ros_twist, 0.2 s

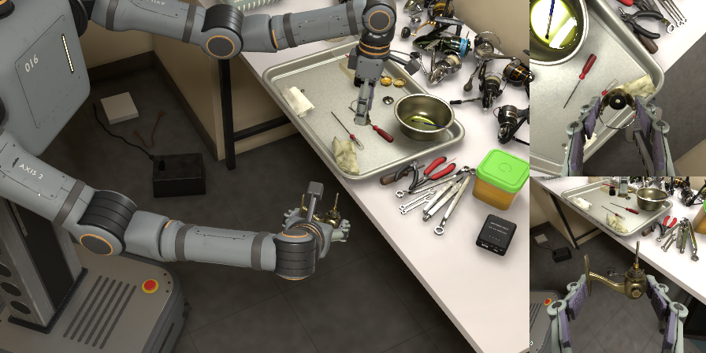R 641 19 90, 0 82 -58, 100 0 0, 80. L 656 337 112, 0 -14 -99, -1 -99 14, 54. Camera 792 -751 1037, -22 65 -73, 95 31 -1

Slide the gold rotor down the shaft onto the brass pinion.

right_twist: {linear: {x: 0.000, y: 0.000, z: 0.000}, angular: {x: 0.00, y: 0.00, z: 0.00}}
right_gripper: {position: 0.074}
left_twist: {linear: {x: 0.004, y: -0.180, z: 0.132}, angular: {x: -0.45, y: -0.01, z: 0.00}}
left_gripper: {position: 0.050}
